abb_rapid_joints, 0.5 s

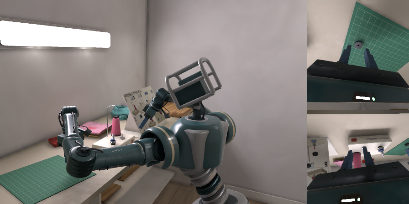R joints 107 19 -73 118 -94 88 -117, 367 44 133, 42 33 -85, -62 78 0, 31. L joints -17 94 36 107 100 -107 40, 350 455 61, 0 0 -100, -34 94 0, 40. Torso joints 223. Base. Camera -648 864 553, 73 -65 -21, -66 -75 3
T_ROB_R: MoveAbsJ [106.7,19.0,-72.5,118.2,-93.8,87.8,-116.7], vmax, fine, tool0;
T_ROB_R: g_MoveTo 30.6;
T_ROB_L: MoveAbsJ [-16.6,94.2,36.1,107.2,100.1,-107.0,40.3], vmax, fine, tool0;
T_ROB_L: g_MoveTo 39.9;
Set_torso [223.5];
Set_base [0.0,0.0,0.0];

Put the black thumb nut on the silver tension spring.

T_ROB_L: MoveAbsJ [-17.8,91.5,34.1,109.0,96.7,-104.8,40.2], vmax, fine, tool0;
Set_base [0.1,0.2,0.0];
